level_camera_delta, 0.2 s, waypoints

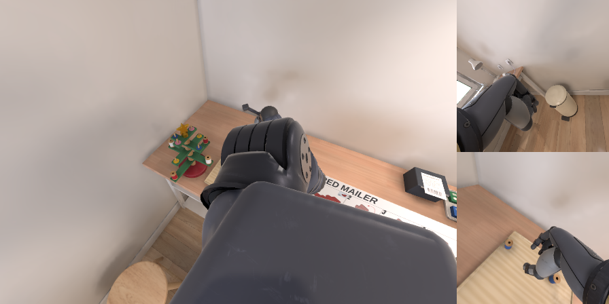R 142 661 679, -22 97 7, 33 0 94, 22, tips 15 21 124, 15 72 125, 7 44 74, -10 40 66, -22 39 60. L -405 667 -369, -25 97 -4, 96 26 10, 0, tips 21 -44 80, 18 -48 125, 6 -43 74, -10 -40 66, -22 -39 60. Base. Head -71 52. Camera 786, 0 79 61, 100 0 0

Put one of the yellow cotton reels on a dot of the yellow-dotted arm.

R558519503504506508501t500500500i500500500m500501499r500500499l500500500 L500500500t501499500i499500500m500500501r500500500l500500500 B500500500
